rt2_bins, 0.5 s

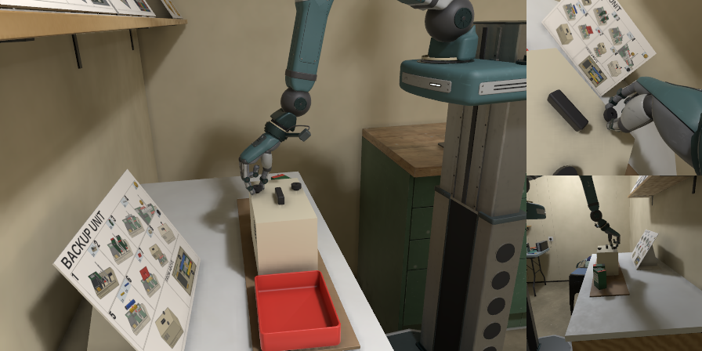R 585 18 184, 0 -2 -100, 100 4 0, 5, tips 5 33 125, 25 61 126, 7 44 69. Camera 785 1007 587, -20 -92 -35, -97 23 -5

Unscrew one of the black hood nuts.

0 128 128 128 128 128 128 239 120 115 130 134 141 131 128 128 128
